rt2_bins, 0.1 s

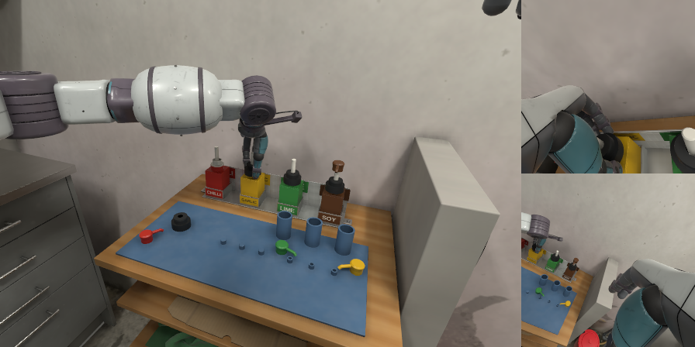R 520 -330 509, 0 0 -100, 100 0 0, 119, tips 21 -14 152, 30 130 154, 6 130 155. L 922 84 118, -1 2 -100, -79 -61 0, 41, tips 22 -27 153, 30 -88 154, 5 -88 154. Camera 255 -270 472, 80 40 -44, 46 -89 2

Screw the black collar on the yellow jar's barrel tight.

0 128 128 128 128 128 128 0 128 128 128 128 128 128 128 128 128 128 129 128 129 128 93 199 128 128 128 128 128 128 128 128 128
